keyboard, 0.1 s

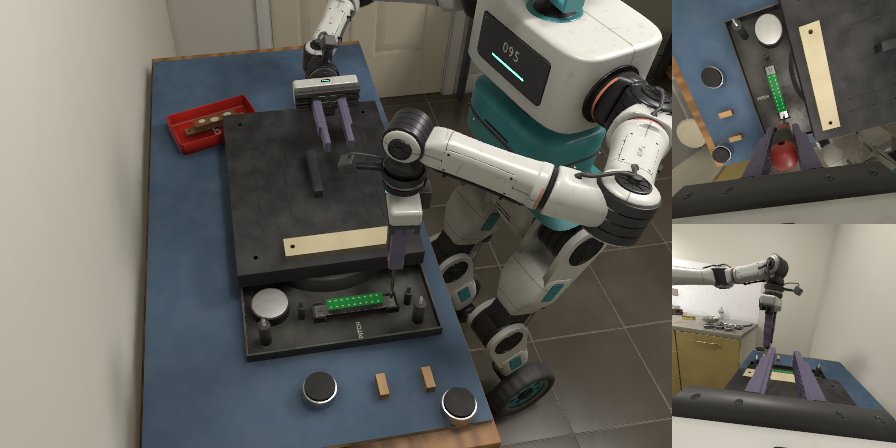R 10 795 933, 17 6 -98, -99 0 -17, 32. L 106 851 710, 0 100 0, -3 0 100, 32. Base. Camera 1020, 1 74 67, 100 -1 0

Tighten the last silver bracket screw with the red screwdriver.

L> s1 q13 x14
